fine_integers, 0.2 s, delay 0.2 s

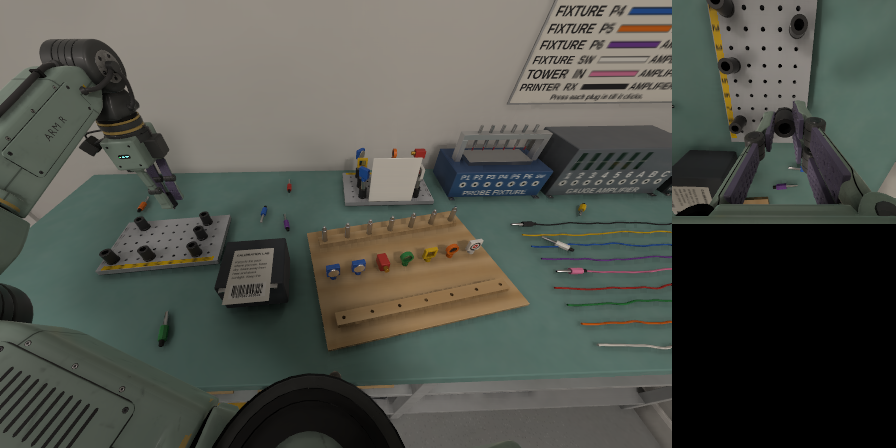R 737 234 117, -1 -1 -100, 99 -12 -1, 19. Base. Camera 235 -20 451, 69 -18 -70, -25 -97 0
73700,23409,11709,-23472,-20873,195,1898,0,0,0

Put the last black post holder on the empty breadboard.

75604,25947,7271,-23591,-20797,1,19,-18,1,0
